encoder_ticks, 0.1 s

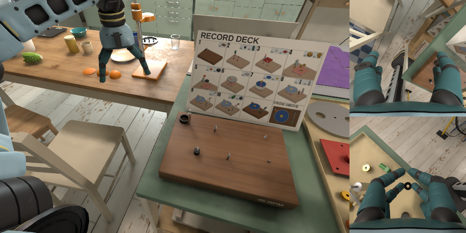R joints 116 57 -127 95 -94 110 64, 419 -444 89, -36 -53 -77, -83 56 0, 5, tips 19 -12 130, 19 9 129, -19 15 131, -19 -15 131. L joints 126 65 -108 90 -76 105 -20, 468 379 214, -1 1 -100, 71 -70 -1, 112, tips 19 66 131, 19 -66 131, -19 -66 131, -19 66 131. Torso joints 650. Base. Camera 126 36 492, 62 31 -72, 45 -89 0
3363,2701,604,3125,974,3305,2779,5,19,-12,130,19,9,129,-19,15,131,-19,-15,131,3479,2790,817,3073,1189,3241,1816,112,19,66,131,19,-66,131,-19,-66,131,-19,66,131,650,0,0,2048

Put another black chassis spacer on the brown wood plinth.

3419,2717,603,3320,859,3256,2620,12,19,-14,131,19,14,131,-19,14,131,-19,-14,132,3479,2790,817,3073,1188,3240,1816,112,19,66,131,19,-66,131,-19,-66,131,-19,66,131,650,0,0,2048
